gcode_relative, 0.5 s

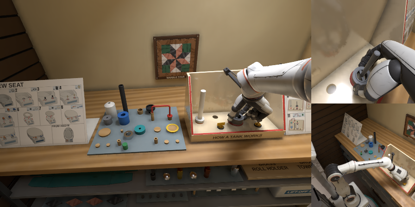R 554 -151 65, 25 21 -95, 36 -93 -11, 52, tips 21 31 176, 34 103 178, 9 105 178, -14 57 90, -30 57 81. Base. Camera -14 215 531, 84 1 -54, -2 -100 -5

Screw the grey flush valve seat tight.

G91 G1 X0.4 Y0.6 Z0.0 A-0.3 B0.1 C-43.2 S36.9
M100 (thumb) -0.4 -1.0 0.3
M100 (index) 0.0 -1.1 -0.1
M100 (middle) 0.0 -1.1 -0.2
M100 (ring) 0.2 1.4 -5.4
M100 (little) -0.5 1.5 -4.1
